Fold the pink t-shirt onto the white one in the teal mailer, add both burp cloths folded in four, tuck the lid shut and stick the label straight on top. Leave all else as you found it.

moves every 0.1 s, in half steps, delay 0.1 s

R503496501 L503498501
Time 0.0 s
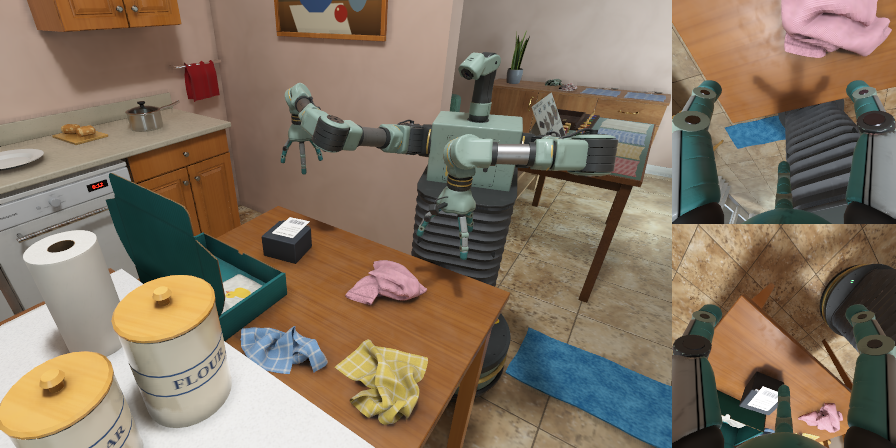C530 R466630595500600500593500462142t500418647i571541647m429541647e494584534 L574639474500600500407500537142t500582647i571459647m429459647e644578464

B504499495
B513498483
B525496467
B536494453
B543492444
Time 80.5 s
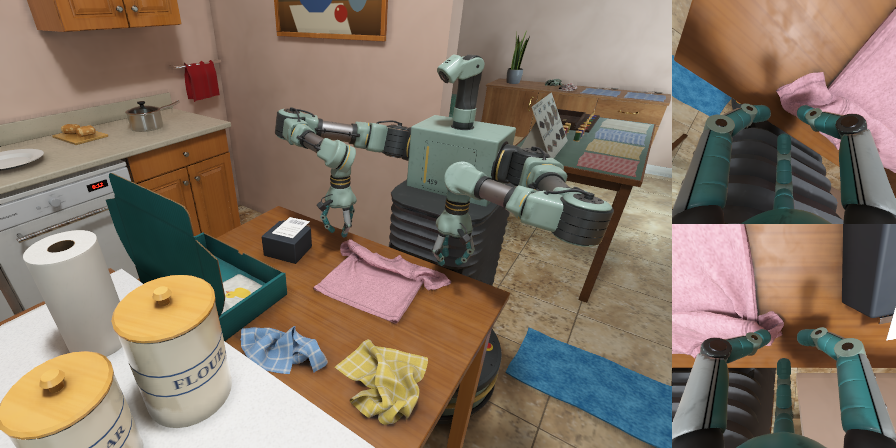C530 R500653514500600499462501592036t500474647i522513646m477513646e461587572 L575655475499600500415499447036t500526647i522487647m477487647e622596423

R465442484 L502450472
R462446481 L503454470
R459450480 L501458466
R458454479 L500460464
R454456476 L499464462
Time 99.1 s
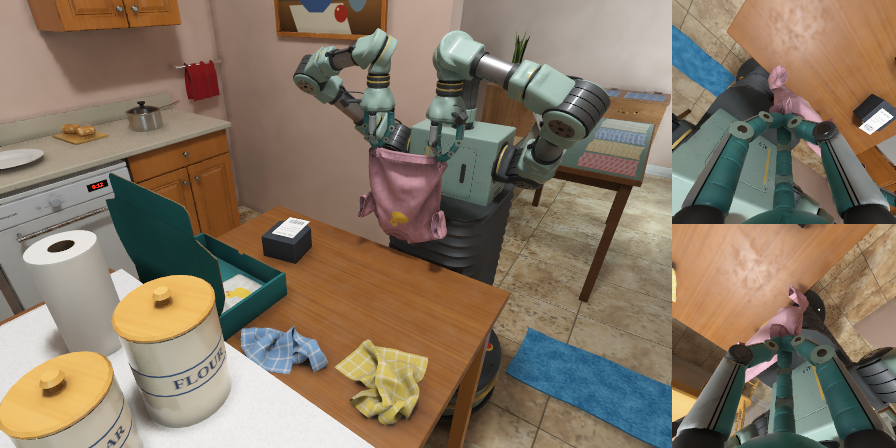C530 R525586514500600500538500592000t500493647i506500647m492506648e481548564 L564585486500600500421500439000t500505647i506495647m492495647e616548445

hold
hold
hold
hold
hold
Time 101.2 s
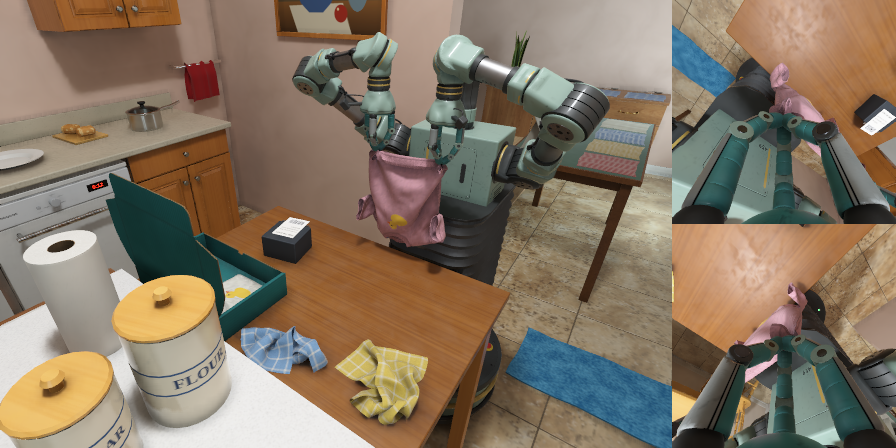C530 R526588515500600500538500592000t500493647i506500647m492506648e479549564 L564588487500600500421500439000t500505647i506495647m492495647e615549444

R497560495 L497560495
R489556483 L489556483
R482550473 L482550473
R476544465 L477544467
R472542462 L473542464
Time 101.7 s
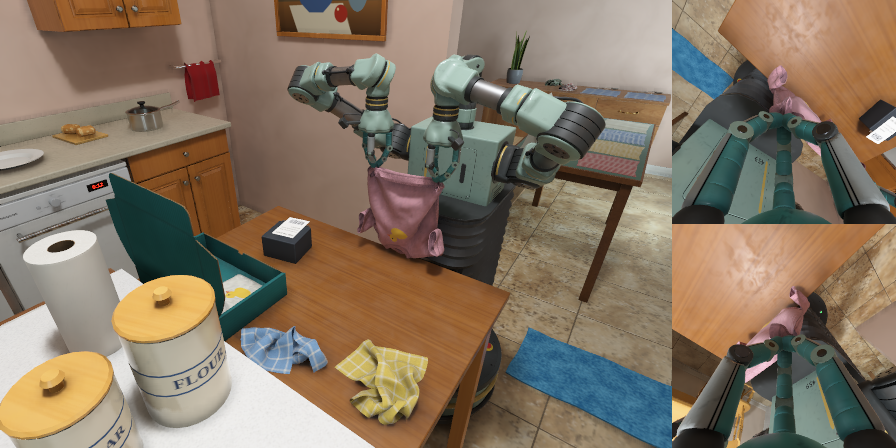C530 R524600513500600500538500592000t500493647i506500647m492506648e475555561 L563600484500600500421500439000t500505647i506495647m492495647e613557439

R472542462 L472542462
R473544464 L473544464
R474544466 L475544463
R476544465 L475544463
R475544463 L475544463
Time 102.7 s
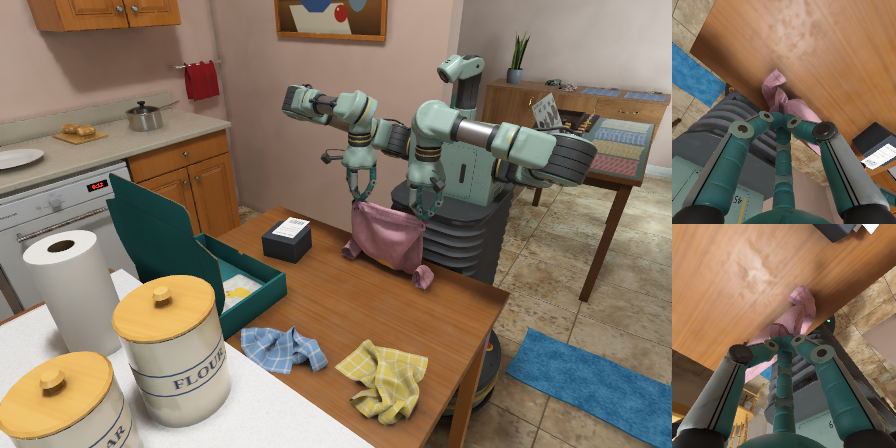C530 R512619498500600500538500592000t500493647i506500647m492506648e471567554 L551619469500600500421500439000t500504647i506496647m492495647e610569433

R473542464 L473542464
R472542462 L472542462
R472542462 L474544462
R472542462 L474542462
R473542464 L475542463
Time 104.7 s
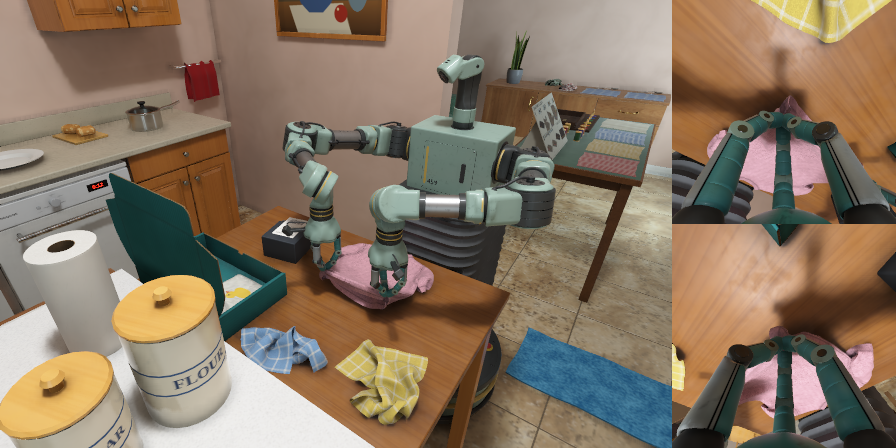C530 R488656466500600500538500592000t500493647i506500647m492506648e472589535 L526655437500600500421500439000t500504647i507496647m493495646e597592431

R474546466 L476546465
R476546470 L479544466
R479540475 L482538473
R484530481 L487530479
R492518488 L494518487
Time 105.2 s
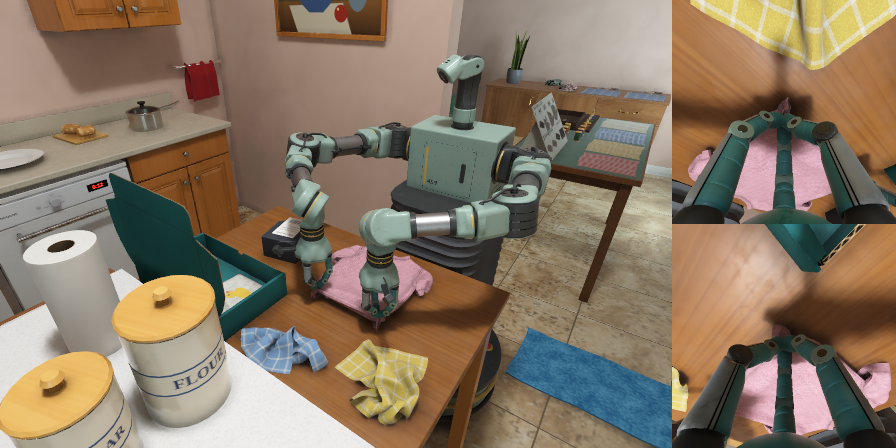C530 R482665459500600500538500592000t500493647i506500647m492506648e474596529 L521665430500600500421500439000t500504647i507496647m492496646e591598433

hold
R500500500
hold
hold
hold
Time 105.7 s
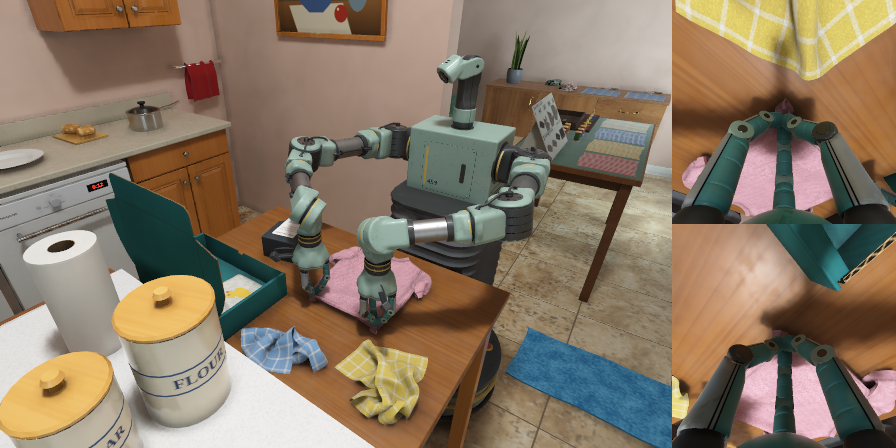C530 R481668457500600500538500593000t500493647i506500647m492506648e475598527 L520667428500600500421500439000t500504647i507496647m492496646e590600434

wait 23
R499502503m538477463
R496506504t500522484i472487476m530481474
R493510504t500502494i494499492m509494490
R493510504t500486499i512510499m490504498
R496506504t500483500i515512500m487507499
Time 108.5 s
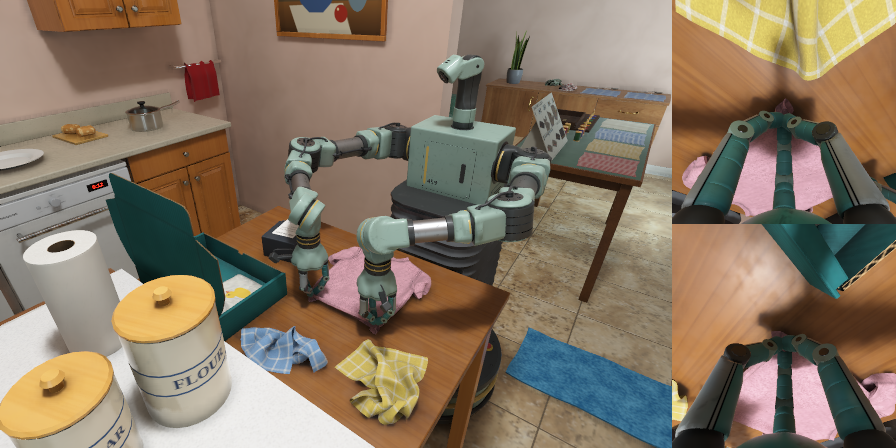C530 R480669457500600500538500592001t500491645i507500645m492506646e475598528 L520667428500600500421500439000t500504647i507496647m492496646e590600434

Rt500483502i517514503m485508501
Rt500493501i509506502m491505501
Ri503502501m497501501
Rt500501500i499499500m501500500
R503496501t500501500i499499500m501499500
R501482502t500501500
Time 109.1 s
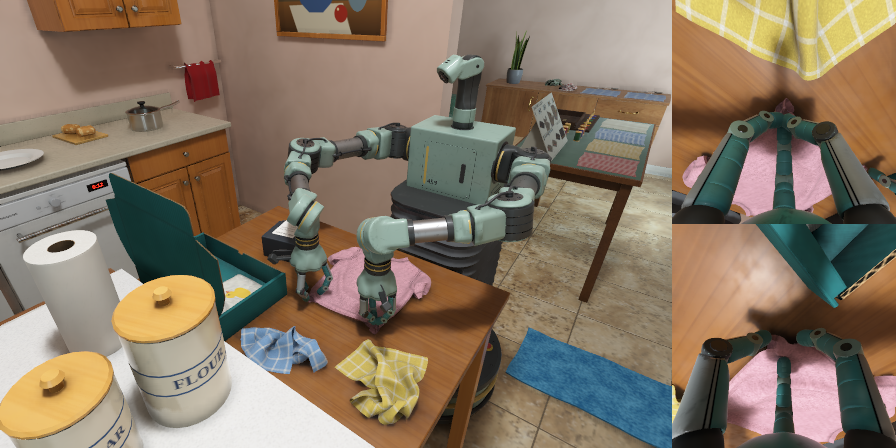C530 R479670458500600500538500592034t500475646i521513647m479512647e474599528 L520667428500600500421500439000t500504647i507496647m492496646e590600434

R501464502
R502440504
R506422508
R525424519500496500500
R547436530500494500500
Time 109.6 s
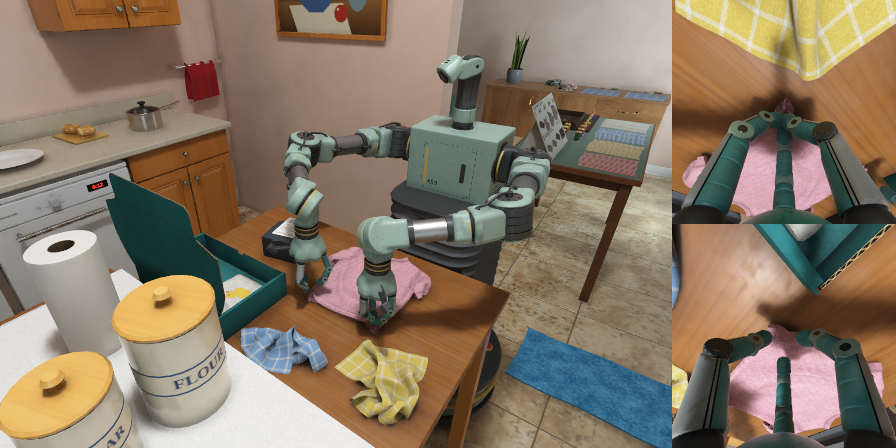C530 R479661458500600500538500593032t500476646i521512646m479512646e474594529 L520667428500600500421500439000t500504647i507496647m492496646e590600434

R568456538501492502500
R579470541501492502500
R585480540500492500500
R589484538502492499500
R590488537502492499500
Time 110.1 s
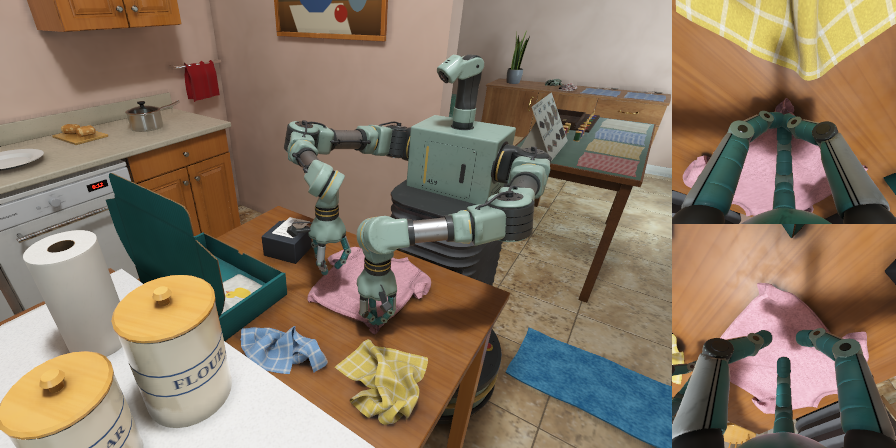C530 R493653465499600499533501594032t500476646i521512646m479512646e473587533 L520667428500600500421500439000t500504647i507496647m492496646e590600434

R591488535
R594492531500494500500
R594492527500494500500
R597496519499492498500
R596498512501490497500
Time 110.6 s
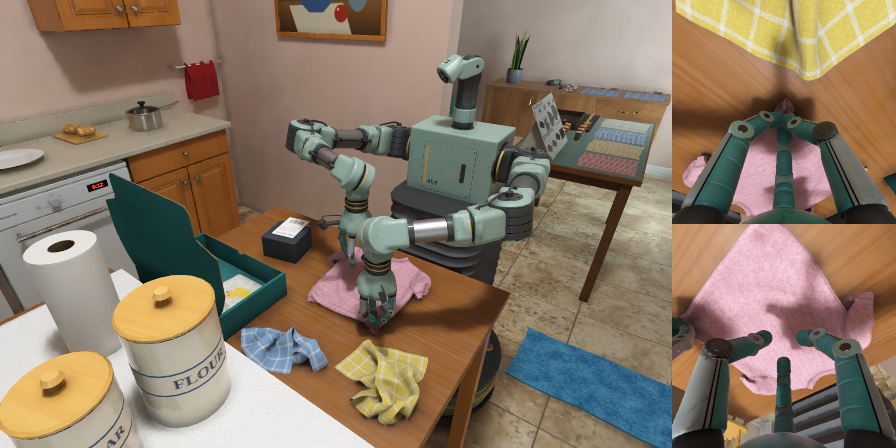C530 R512652471499600499528501596032t500476646i521512646m479512646e474586531 L520667428500600500421500439000t500504647i507496647m492496646e590600434

R597502507502490499500
R597502503500490500500
R598506500500490500500
R597508498500490500500
R596512495500490500500
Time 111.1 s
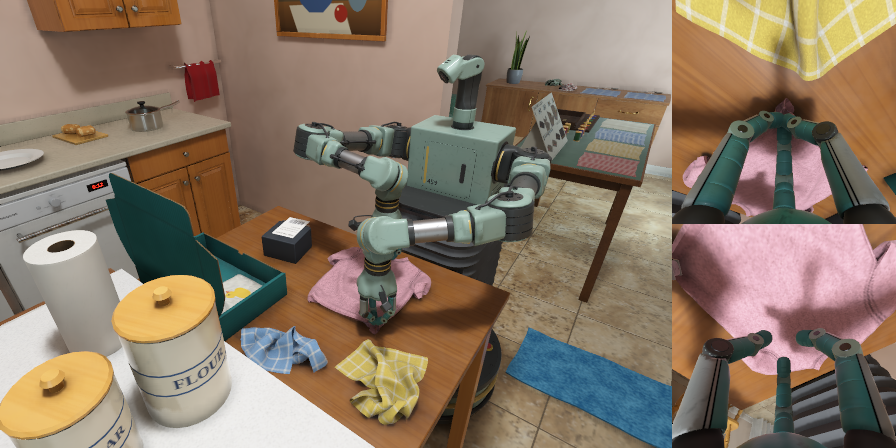C530 R531653472500600500522500598032t500476646i521512646m479512646e481586522 L520667428500600500421500439000t500504647i507496647m492496646e590600434

R596514490500490500500
R594518486499492498500
R590518484499492498500
R577516484500494500500
R560514486500494500500
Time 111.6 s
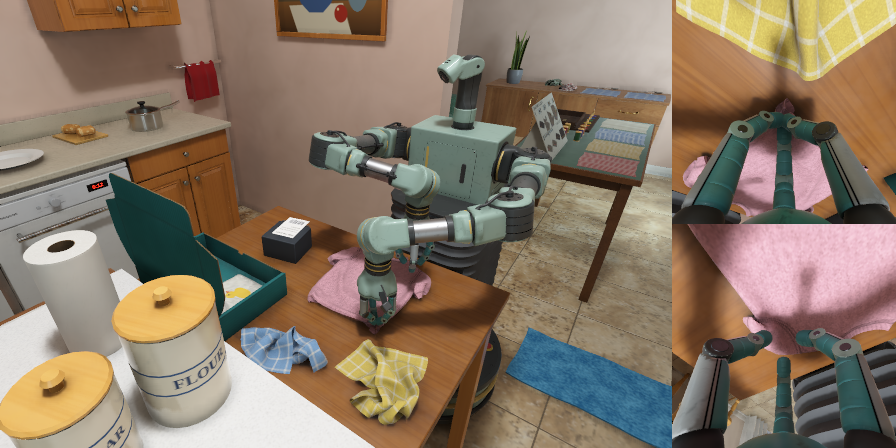C530 R550656469500600500515500599032t500476646i521512646m479512646e492589510 L520667428500600500421500439000t500504647i507496647m492496646e590600434

R537508493
R519504497
hold
hold
hold
R501502502
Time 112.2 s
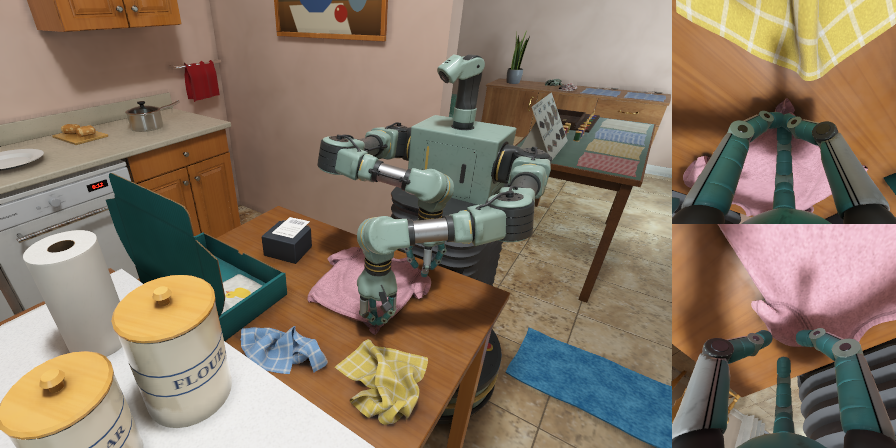C530 R556658467500600500514500599032t500476646i521512646m479512646e498590505 L520667428500600500421500439000t500504647i507496647m492496646e590600434

R501508502
R500518500
R500526500
R500530500
R500532500
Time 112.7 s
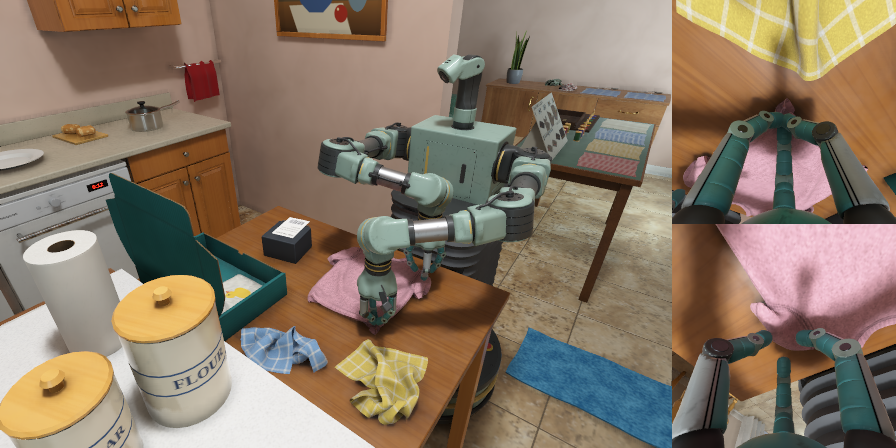C530 R556661467500600500513500599032t500476646i521512646m479512646e498592505 L520667428500600500421500439000t500504647i507496647m492496646e590600434

R500532500
R500532500
R503532501
R502530499
R502526499
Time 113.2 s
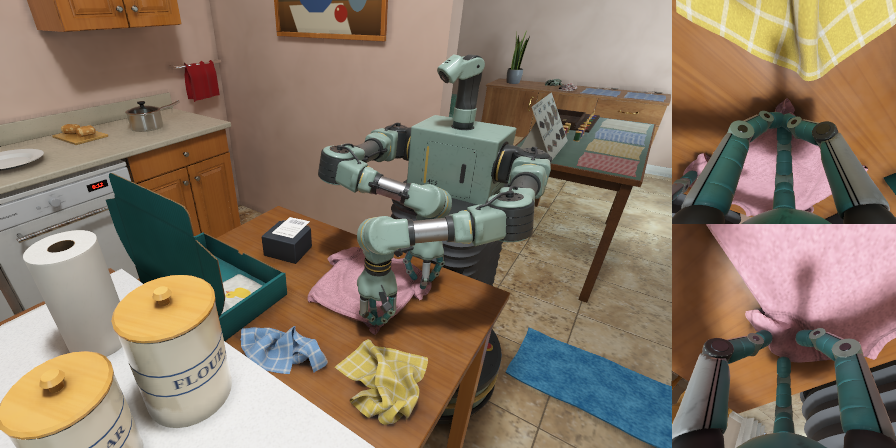C530 R556668467500600500513500599032t500476646i521512646m479512646e498597504 L520667428500600500421500439000t500504647i507496647m492496646e590600434

R500520500
R501512502
hold
hold
R499500503
hold
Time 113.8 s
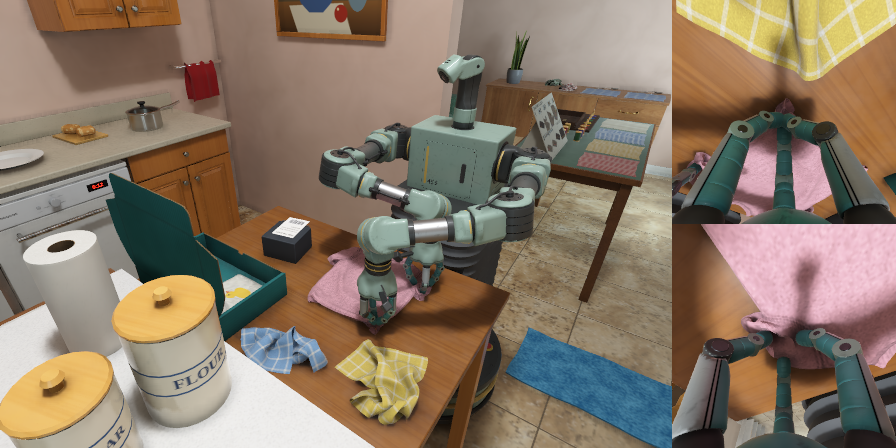C530 R556672466500600500513500599032t500477646i521512646m479512646e499600503 L520667428500600500421500439000t500504647i507496647m492496646e590600434

hold
Rt500504500i496498500m504498500
hold
Ri496498500m504498500
Rt500504500i496497500m504498500
Ri496497500m504498500
Rt500504501i496497500m504498500
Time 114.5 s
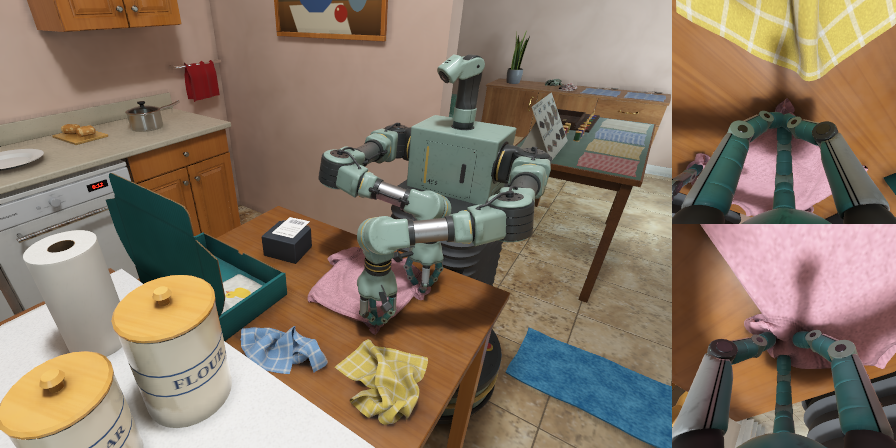C530 R556672466500600499513501599023t500481646i517510647m483510647e499600504 L520667428500600500421500439000t500504647i507496647m492496646e590600434

Rt500504501i495497500m504498500
Rt500504501i495497500m504497500
Rt500505500i495497500m505497500
Rt500506500i494497500m505497500
Rt500506499i494497499m506497499
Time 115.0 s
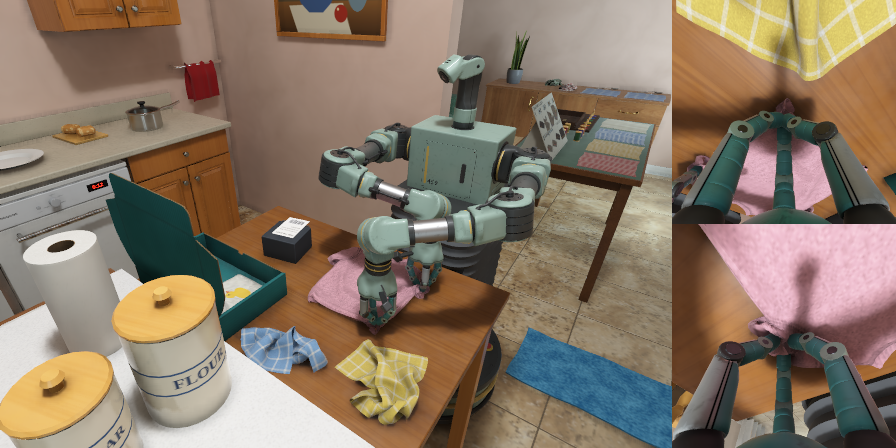C530 R556672466500600499513501599011t500487647i511506647m488507647e499599504 L520667428500600500421500439000t500504647i507496647m492496646e590600434

Rt500506500i493496499m506497499
Rt500501499i492496498m507496499
Rt500508496i488493493m511494494
Rt500521488i474485481m525485482
Rt500531479i463479466m536480467
Rt500533477i462478462m538479464
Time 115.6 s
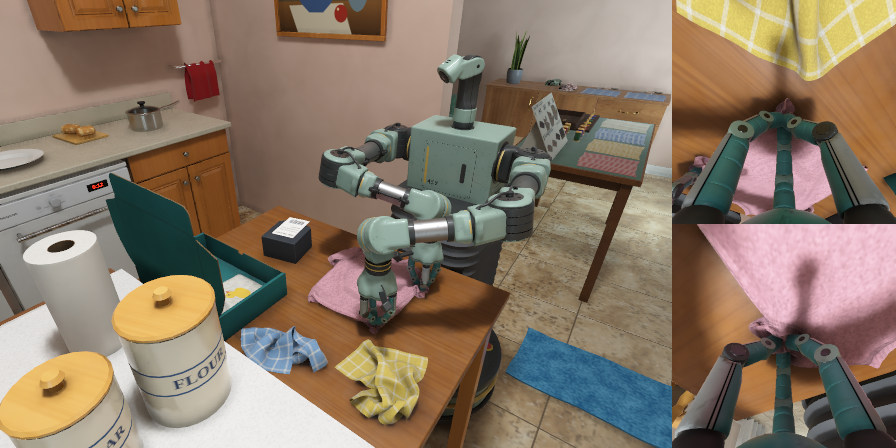C530 R556672466500600500513501599004t500490647i508504648m491505648e499599504 L520667428500600500421500439000t500504647i507496647m492496646e590600434

hold
Ri462478463
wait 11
R500494504 L500494504500502500500
R500484504 L498490505500506500500
R496472504 L496482506500508500500
R494460505 L496478506500510500500
R490454507 L496474509500512500500
